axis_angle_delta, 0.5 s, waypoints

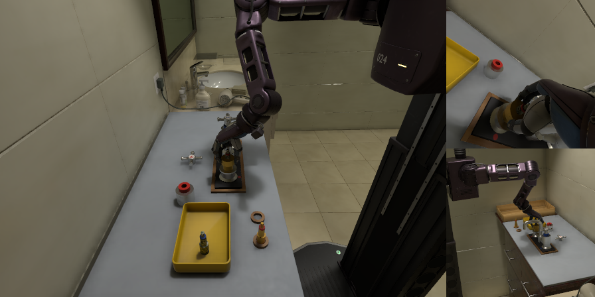R 457 -94 915, 0 0 -100, 95 -33 0, 32, tips 13 16 105, 20 61 105, 5 62 105, -9 35 47, -18 35 43. Base. Camera 503 477 1321, -5 -84 -54, -100 8 -3

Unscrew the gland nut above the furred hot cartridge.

position: -0.1 -0.2 0.0; rotation: 0.00 0.00 1.00 63.3; gripper: 1.7; thumb: 0.1 2.2 -0.6; index: -0.1 -1.2 -0.3; middle: -0.1 -1.1 -0.4; ring: 0.0 0.0 0.0; little: 0.0 0.0 0.0
base: 0.0 0.0 0.0
